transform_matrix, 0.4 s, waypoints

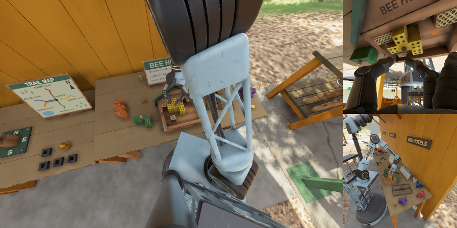R 362 340 137, -54 -11 -84, 18 -98 2, 30, tips 0 -28 175, 30 122 160, 0 25 178, -30 124 157. Base. Camera -3 224 759, 39 14 -91, 34 -94 0
matrix: 0.824 0.182 -0.537 0.362 0.142 -0.983 -0.115 0.340 -0.548 0.018 -0.836 0.137; gripper: 0.030; thumb: 0.000 -0.028 0.175; index: 0.030 0.122 0.160; middle: 0.000 0.025 0.178; ring: -0.030 0.124 0.157
base: 0.000 0.000 0.000

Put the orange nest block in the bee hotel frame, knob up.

matrix: 0.817 0.501 -0.286 0.310 0.461 -0.865 -0.198 0.474 -0.346 0.030 -0.938 0.145; thumb: 0.000 -0.028 0.176; index: 0.030 0.126 0.156; middle: 0.000 0.026 0.178; ring: -0.030 0.124 0.158
